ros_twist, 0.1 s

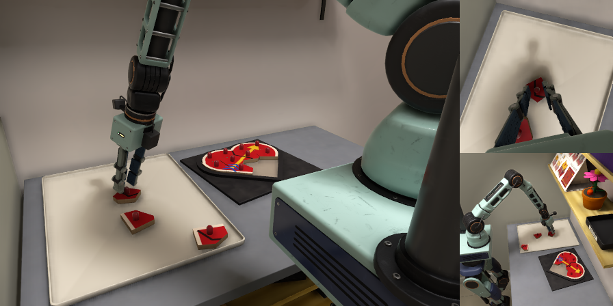R 565 253 833, 28 19 -94, 56 -83 -1, 32. Base. Camera -178 370 1227, 80 -43 -41, -47 -88 2

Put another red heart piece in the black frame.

twist: {linear: {x: -0.007, y: 0.005, z: -0.030}, angular: {x: 0.00, y: 0.00, z: 0.00}}
gripper: {position: 0.024}
cmd_vel: {linear: {x: 0.000, y: 0.000}, angular: {z: 0.00}}
